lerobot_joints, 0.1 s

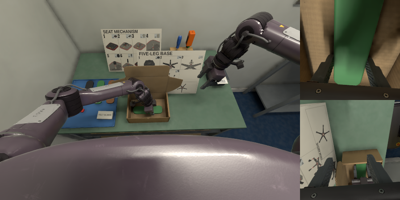R joints 87 63 -93 99 -78 7 37, 476 -281 1069, 0 20 -98, -100 0 0, 60. L joints 53 15 -92 71 -53 -19 45, 431 -29 823, 0 -25 -97, 100 2 0, 56. Torso joints 881. Base. Camera 120 -4 1572, 46 -1 -89, -3 -100 0
{"right_j1.pos": 87.4, "right_j2.pos": 62.7, "right_j3.pos": -92.6, "right_j4.pos": 99.3, "right_j5.pos": -78.3, "right_j6.pos": 7.2, "right_j7.pos": 36.8, "right_grip.pos": 55, "left_j1.pos": 53.0, "left_j2.pos": 15.1, "left_j3.pos": -91.7, "left_j4.pos": 70.5, "left_j5.pos": -53.2, "left_j6.pos": -19.4, "left_j7.pos": 45.3, "left_grip.pos": 51, "t1.pos": 881.5, "forward.pos": 0.0, "left.pos": 0.0, "turn_left.pos": 0.0}

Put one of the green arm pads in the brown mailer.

{"right_j1.pos": 87.4, "right_j2.pos": 62.6, "right_j3.pos": -92.6, "right_j4.pos": 99.3, "right_j5.pos": -78.3, "right_j6.pos": 7.2, "right_j7.pos": 36.8, "right_grip.pos": 55, "left_j1.pos": 52.9, "left_j2.pos": 15.2, "left_j3.pos": -91.7, "left_j4.pos": 70.6, "left_j5.pos": -53.0, "left_j6.pos": -19.5, "left_j7.pos": 45.2, "left_grip.pos": 64, "t1.pos": 881.5, "forward.pos": -0.1, "left.pos": -0.2, "turn_left.pos": 0.0}
